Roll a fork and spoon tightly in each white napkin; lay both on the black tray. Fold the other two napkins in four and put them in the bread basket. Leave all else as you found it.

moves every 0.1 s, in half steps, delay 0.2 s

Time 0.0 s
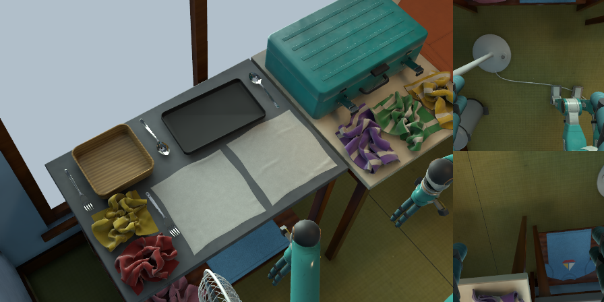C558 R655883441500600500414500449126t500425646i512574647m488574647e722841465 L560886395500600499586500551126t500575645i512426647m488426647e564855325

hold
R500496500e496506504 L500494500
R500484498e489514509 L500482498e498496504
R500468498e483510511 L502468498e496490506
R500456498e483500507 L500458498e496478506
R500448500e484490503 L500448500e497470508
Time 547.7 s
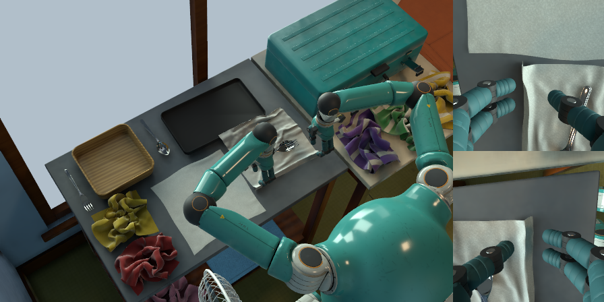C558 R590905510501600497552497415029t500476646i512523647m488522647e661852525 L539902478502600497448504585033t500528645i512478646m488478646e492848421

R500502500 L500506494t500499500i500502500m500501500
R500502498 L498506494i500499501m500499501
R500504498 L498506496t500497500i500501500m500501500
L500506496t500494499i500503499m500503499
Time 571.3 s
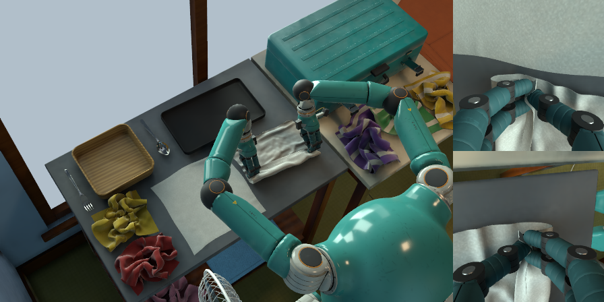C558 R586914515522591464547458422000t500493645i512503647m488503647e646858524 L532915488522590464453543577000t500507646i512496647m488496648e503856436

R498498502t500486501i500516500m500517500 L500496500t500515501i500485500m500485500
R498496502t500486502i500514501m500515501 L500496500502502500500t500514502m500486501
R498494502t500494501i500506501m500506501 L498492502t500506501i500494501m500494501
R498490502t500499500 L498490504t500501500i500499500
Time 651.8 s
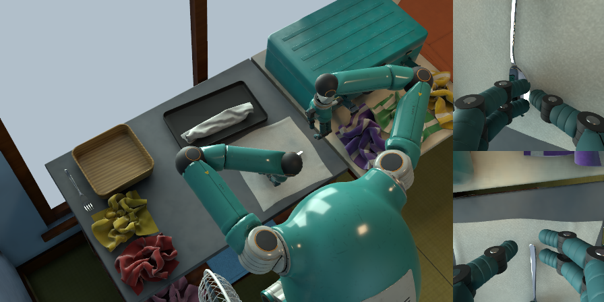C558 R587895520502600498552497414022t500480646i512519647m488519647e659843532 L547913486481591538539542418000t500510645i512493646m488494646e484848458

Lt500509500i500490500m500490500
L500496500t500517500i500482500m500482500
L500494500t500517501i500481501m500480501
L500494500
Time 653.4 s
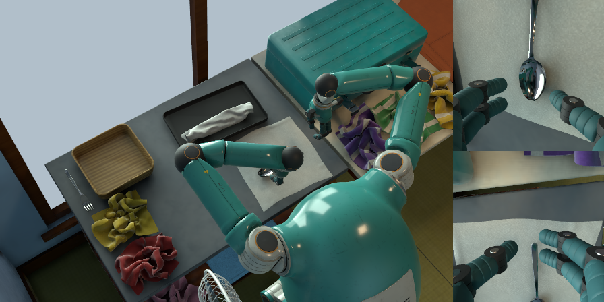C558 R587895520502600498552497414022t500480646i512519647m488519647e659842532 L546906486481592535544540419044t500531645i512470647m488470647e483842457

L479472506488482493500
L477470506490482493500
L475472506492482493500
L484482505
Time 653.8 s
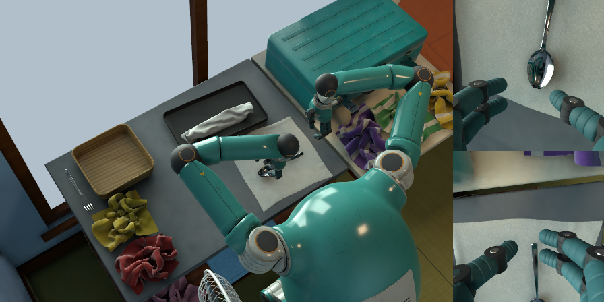C558 R587895520502600498552497414022t500480646i512519647m488519647e659842532 L543900487482595525556531423044t500531645i512470647m488470647e481840454

L494494502498496500500
hold
L500500500
B501500500
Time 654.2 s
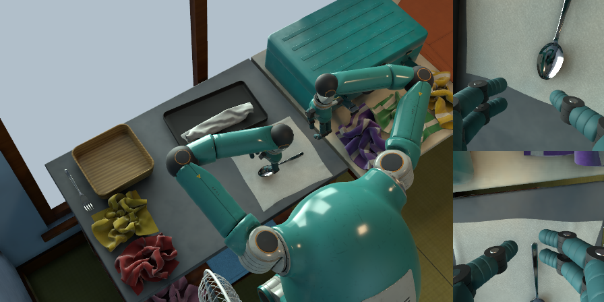C558 R587895520502600498552497414022t500480646i512519647m488519647e659842532 L539896488483596520563526427044t500531645i512470647m488470647e478838452

B509504500
B523511500
B536517500
B543520500
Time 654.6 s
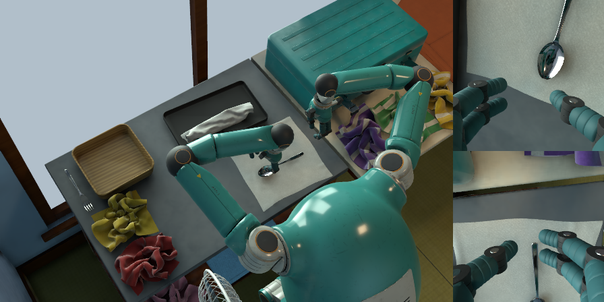C558 R587895520502600498552497414022t500480646i512519647m488519647e658842533 L539896488482596520563527427044t500531645i512470647m488470647e478838453

B541519500
B532514500
B517507500
hold
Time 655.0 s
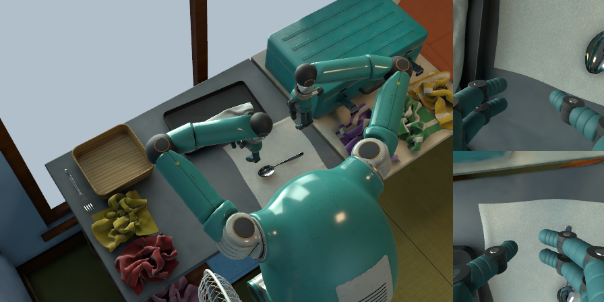C558 R570895531502600497552497414022t500480646i512519647m488519647e643842542 L522897499483596520563526427044t500531645i512470647m488470647e462838463

hold
hold
hold
hold
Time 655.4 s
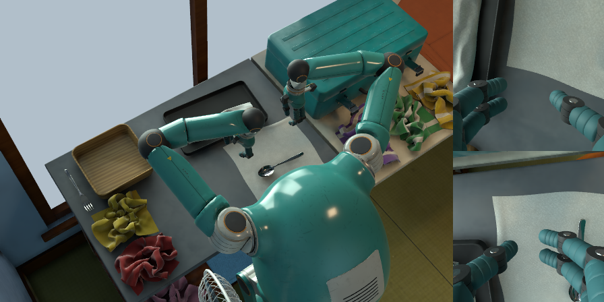C558 R567895533502600498552497414022t500480646i512519647m488519647e639842545 L519896501483596520563527427044t500531645i512470647m488470647e458838465

hold
hold
Lt500501500i500499500m500499500
Lt500509503i500491502m500491502
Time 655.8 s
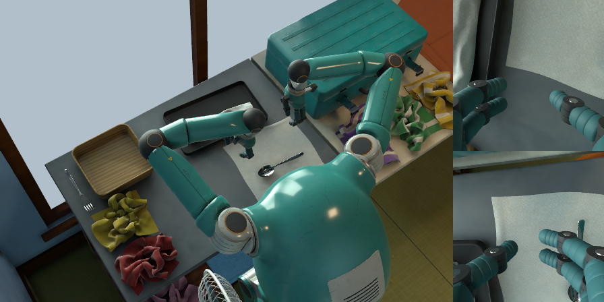C558 R567895533502600498552497414022t500480646i512519647m488519647e639842545 L519896501483596520563527427044t500531645i512470647m488470647e458838465

Lt500524504i500477503m500477503
Lt500536502i500464501m500464501
Lt500534498i500465498m500465498
Li500476497m500476497
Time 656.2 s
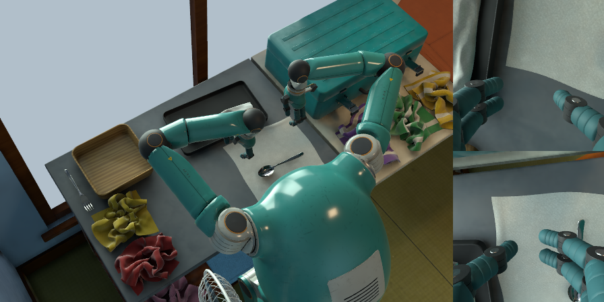C558 R567895533502600498552497414022t500480646i512519647m488519647e639842545 L519896501483596520563527427061t500540648i512462649m488462649e458838465

Lt500511496
hold
Lt500503499
hold
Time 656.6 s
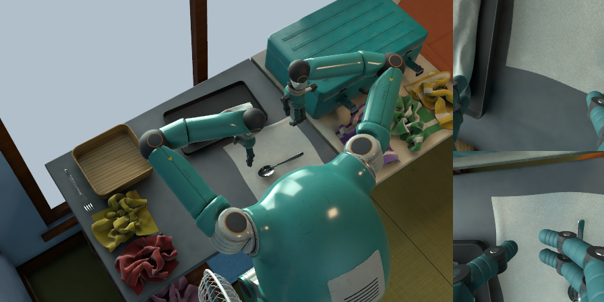C558 R567895533502600498552497414022t500480646i512519647m488519647e639842545 L519896501483596520563527427126t500573646i512427647m488427647e458838465

L498500500500498500500t500493501i500506500m500506500
L488498497500488498500t500493501i500511500m500511500
L478496494500478496500t500493501i500502500m500501500
L470496494498470496500t500493502i500504501m500504501
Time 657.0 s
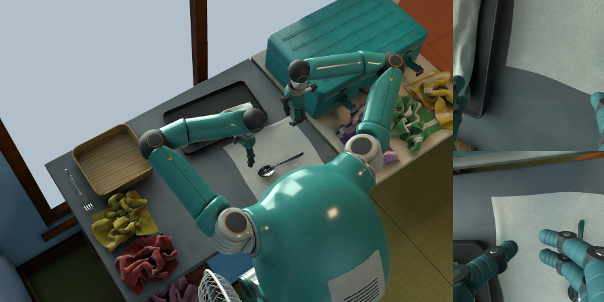C558 R567895533502600498552497414022t500480646i512519647m488519647e639842545 L519896501482596520564527428126t500574645i512427647m488427647e458838465

L464496493498464494500t500498499i500502499m500503499
L462494493498460494500i500503499m500503499
L461494491498460494500t500500498i500502499m500502499
L461496491498460494500t500496500i500502500m500502500
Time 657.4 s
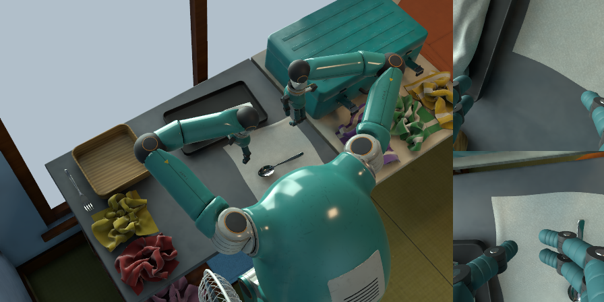C558 R567895533502600498552497414022t500480646i512519647m488519647e639842545 L513895500482597516578524442114t500565647i512434648m488434648e455838462

L461496491498460494500t500501500i500500499m500501500
L460494493498462496500t500496501i500504501m500504501
L460494493498462496500t500501500i500500499m500500499
L461496491500462494500
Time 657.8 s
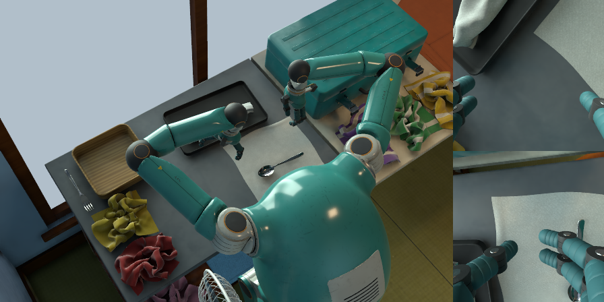C558 R567895533502600498552497414022t500480646i512519647m488519647e639842545 L505894498483598509593519468109t500564646i512437647m488437647e449838456

L461496491500460494500i500499500m500499500
L461496491498460494500i500499500m500499500e480494468
L458496493498462494500e485490467
L459496491498462494500
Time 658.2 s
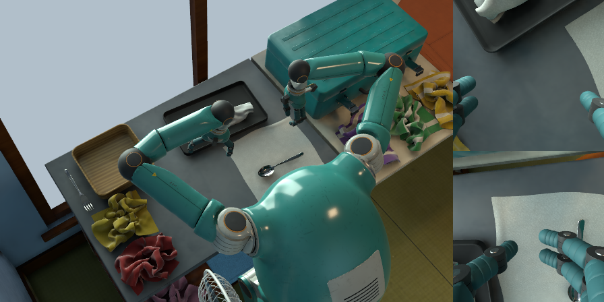C558 R567895533502600498552497414022t500480646i512519647m488519647e639842545 L496893496485599504599515496110t500564646i512437646m488438646e445839449

L459496491498462494500
L459496491498462496500
L459498491498462496500
L459496491500460496500
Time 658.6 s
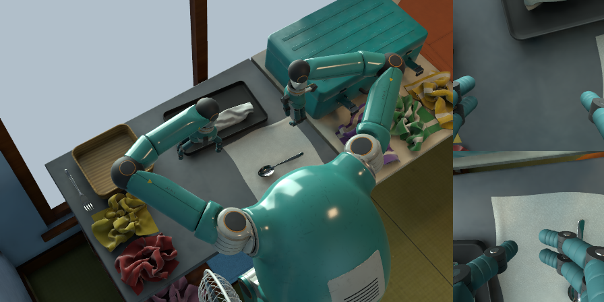C558 R567895533502600498552497414022t500480646i512519647m488519647e639842545 L487892494489599499596511525110t500565646i512437647m488437647e441837442

L459496491502460496500
L459496491502460498500
L459496491502462500500
L459498489502462500500
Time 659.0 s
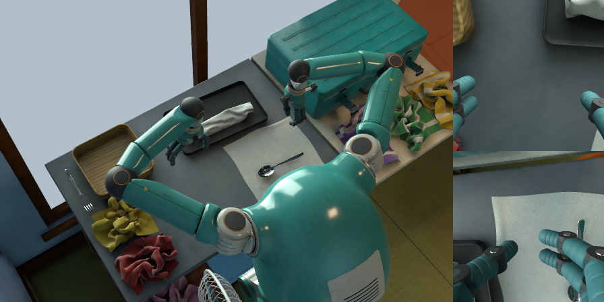C558 R567895533502600498552497414022t500480646i512519647m488519647e639842545 L479892492493600496585508552110t500565646i512437647m488437647e438837434

L457498489502460498500
L457496491502460498500
L457496491502462498500
L459498489502462500500
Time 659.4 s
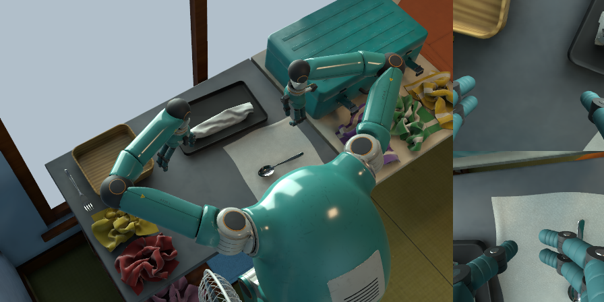C558 R567895533502600498552497414022t500480646i512519647m488519647e639842545 L470891490495600496567507574110t500565646i512437647m488437647e436837427

L457498489504460500500
L457496491504460500500e496490468
L457496491502462498500
L457496491502462498500
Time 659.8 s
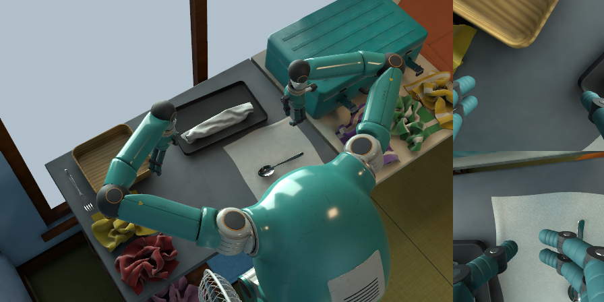C558 R567895533502600498552497414022t500480646i512519647m488519647e639842545 L460891487497600497542505591110t500565646i512437647m488437647e434837420

L463498491502466500500
L478500494502480500500
L494500498500494500500
hold
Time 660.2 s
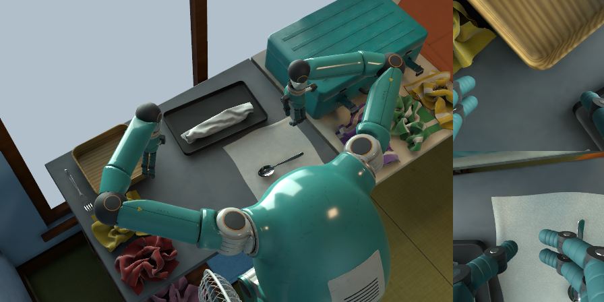C558 R567895533502600498552497414022t500480646i512519647m488519647e639842545 L452890485498600498516503599110t500565646i512437647m488437647e434836415

L500500500
L494500500500496500500
L478500494502480500500
L463498491502466498500
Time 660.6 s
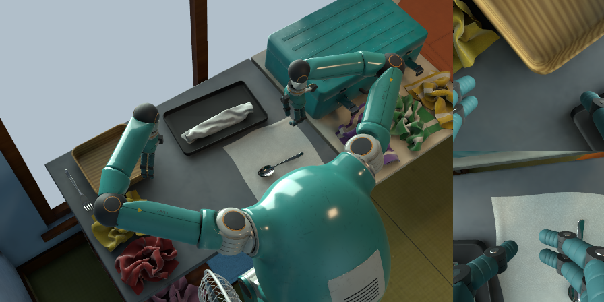C558 R567895533502600498552497414022t500480646i512519647m488519647e639842545 L451890485498600497513503599110t500565646i512437647m488437647e434836414

L457498489502462498500
L457500489502462498500
L457500489502460500500
L459500489502460500500
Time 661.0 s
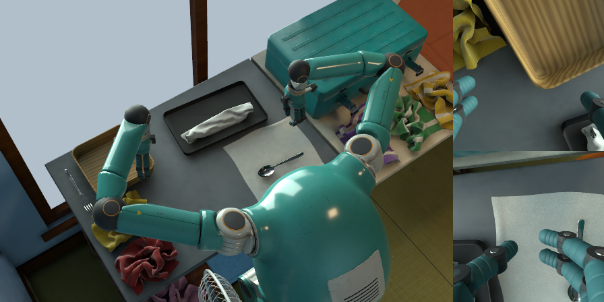C558 R567895533502600498552497414022t500480646i512519647m488519647e639842545 L444889484500600499492501600110t500565646i512437647m488437647e433836411

L459500489502460500500
L457500491500460500500
L457500491500462500500
L459502491500462500500
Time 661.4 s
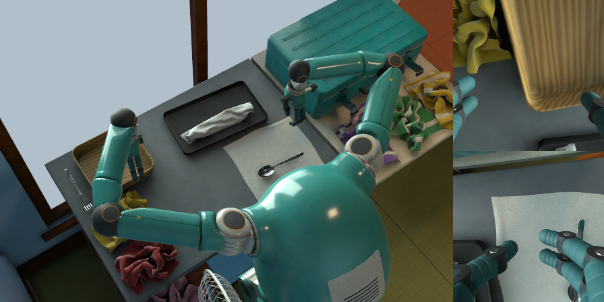C558 R567895533502600498552497414022t500480646i512519647m488519647e639842545 L435890481500600500463500593110t500565646i512437647m488437647e433836407

L459502491500460500500
L459502491500460500500e500496496
L459502491500462502500e500496496
L459500491500462502500e500498498
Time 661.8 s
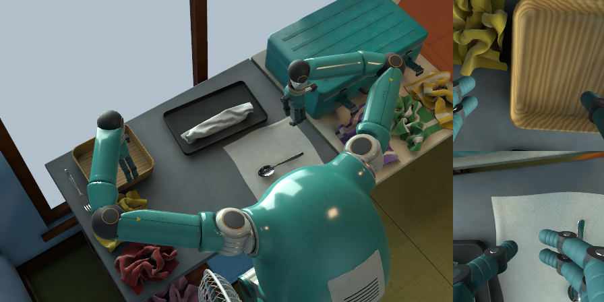C558 R567895533502600498552497414022t500480646i512519647m488519647e639842545 L426890479501600500438501578110t500565646i512437647m488437647e433836405

L459504491500460500500e500502498
L459502491502460500500e500500498
L459502491500462500500
L459502489500462500500
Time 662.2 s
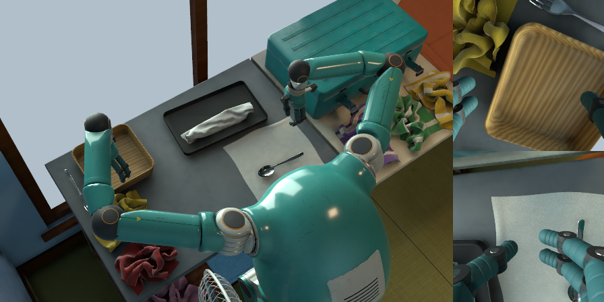C558 R567895533502600498552497414022t500480646i512519647m488519647e639842545 L417890477500600500418501557110t500565646i512437647m488437647e433836405

L459506489500460500500
L457506489500460502500
L457504489500462502500
L455504486500462500500
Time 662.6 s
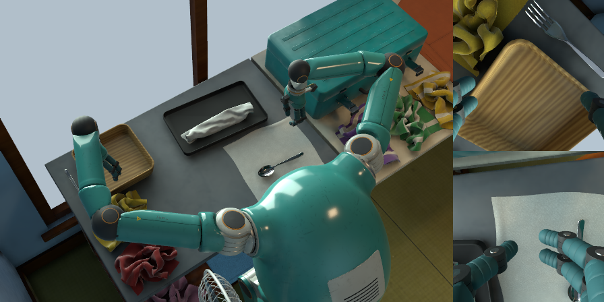C558 R567895533502600498552497414022t500480646i512519647m488519647e639842545 L408891475501600500405501530110t500565646i512437647m488437647e433836405

L455504486500460500500
L455506484500460500500
L453510484500460500500
L451512484500462500500
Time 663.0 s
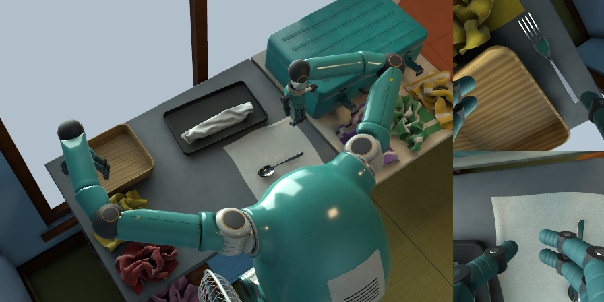C558 R567895533502600498552497414022t500480646i512519647m488519647e639842545 L399892473500600500400500505110t500565646i512437647m488437647e433838406

L451516484500462502500
L451518482500460502500
L449522480500460500500
L451522480500464500500
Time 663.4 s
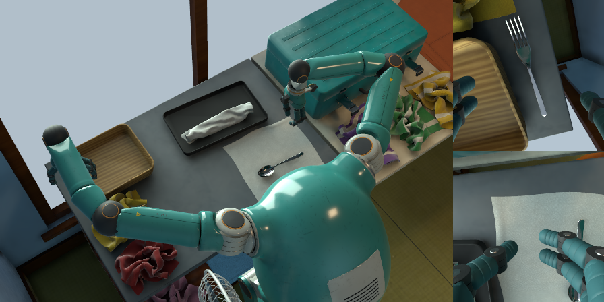C558 R567895533502600498552497414022t500480646i512519647m488519647e639842545 L388895469501600500404500472110t500565646i512437647m488437647e433839409

L461518485500472502500
L475510490500480502500
L488506495
L496502498
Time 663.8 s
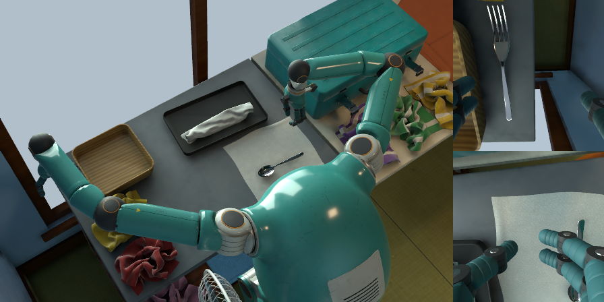C558 R567895533502600498552497414022t500480646i512519647m488519647e639842545 L378899465501600500414500448110t500565646i512437647m488437647e432842414

hold
hold
L498510502
L498520504
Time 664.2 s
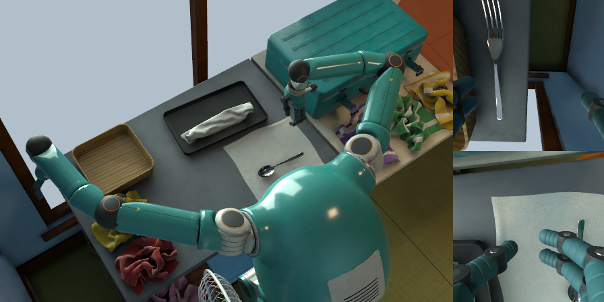C558 R567895533502600498552497414022t500480646i512519647m488519647e639842545 L376900464500600500417500445110t500565646i512437647m488437647e433843415

L498526504500498500500
L498524502
L498522502
L498520502
